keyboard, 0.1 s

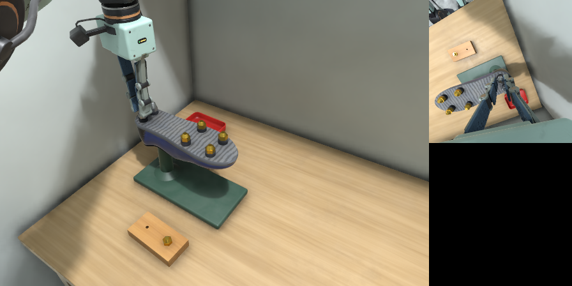R -163 363 563, 0 100 0, -73 0 68, 19. Base. Camera 580, -1 64 77, 100 1 0

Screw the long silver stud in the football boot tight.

> q4 x9
